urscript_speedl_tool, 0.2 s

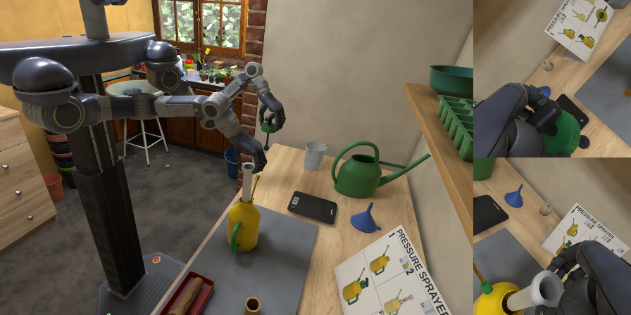R 66 477 740, 0 100 0, 99 0 -17, 44, tips 15 18 124, 22 78 126, 4 77 126, -12 68 122, -27 71 109. L 161 445 1017, 0 100 0, -77 0 64, 56, tips 15 -13 124, 21 -84 126, 4 -83 125, -13 -76 121, -28 -78 109. Base. Camera 855, 3 51 86, 100 -5 0

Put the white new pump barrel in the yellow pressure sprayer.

speedl(in_tool([-0.002, -0.001, 0.162, 0.00, 0.00, 0.00]), a=5) # right
rq_move(177) # right
set_thumb([0.000, 0.000, 0.000]) # right
set_index([0.000, 0.000, 0.000]) # right
set_middle([0.000, 0.000, 0.000]) # right
set_ring([0.000, 0.000, 0.000]) # right
set_little([0.000, 0.000, 0.000]) # right
speedl(in_tool([0.000, 0.000, 0.000, 0.00, 0.00, 0.00]), a=5) # left
rq_move(146) # left
set_thumb([0.000, 0.000, 0.000]) # left
set_index([0.000, 0.000, 0.000]) # left
set_middle([0.000, 0.000, 0.000]) # left
set_ring([0.000, 0.000, 0.000]) # left
set_little([0.000, 0.000, 0.000]) # left
set_base([0.000, 0.000, 0.00])
